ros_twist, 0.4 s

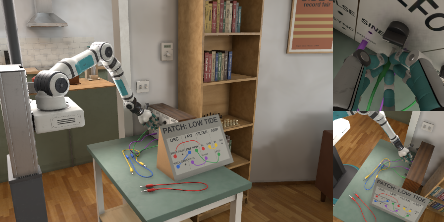R 721 291 129, 67 -1 -74, -24 -95 -21, 17, tips 0 -16 146, 15 -5 146, 10 13 146, -9 15 147, -16 -7 147. Base. Camera -113 -1311 735, 48 83 -27, 86 -50 -1

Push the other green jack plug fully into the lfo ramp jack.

twist: {linear: {x: 0.021, y: -0.001, z: 0.007}, angular: {x: -0.01, y: -0.51, z: 0.03}}
gripper: {position: 0.019}
thumb: {thumb_x: 0.000, thumb_y: 0.000, thumb_z: 0.000}
index: {index_x: 0.000, index_y: 0.000, index_z: 0.000}
middle: {middle_x: 0.000, middle_y: 0.000, middle_z: 0.000}
ring: {ring_x: 0.000, ring_y: -0.002, ring_z: -0.002}
little: {little_x: 0.000, little_y: 0.000, little_z: 0.000}
cmd_vel: {linear: {x: 0.000, y: 0.000}, angular: {z: 0.000}}
